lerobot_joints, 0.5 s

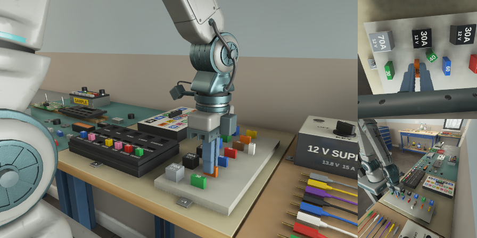R joints 0 13 -15 132 6 35 69, 400 -90 39, 0 -1 -100, 100 1 0, 8. Torso joints 475. Base. Camera -12 -294 275, 79 54 -29, 57 -82 0
{"j1.pos": 0.5, "j2.pos": 13.2, "j3.pos": -15.5, "j4.pos": 132.5, "j5.pos": 5.6, "j6.pos": 34.8, "j7.pos": 69.3, "grip.pos": 7, "t1.pos": 475.3, "forward.pos": 0.0, "left.pos": 0.0, "turn_left.pos": 0.0}

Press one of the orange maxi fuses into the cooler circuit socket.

{"j1.pos": -5.8, "j2.pos": 3.6, "j3.pos": -14.0, "j4.pos": 129.6, "j5.pos": 0.8, "j6.pos": 46.9, "j7.pos": 80.8, "grip.pos": 0, "t1.pos": 475.1, "forward.pos": 0.0, "left.pos": 0.0, "turn_left.pos": 0.0}
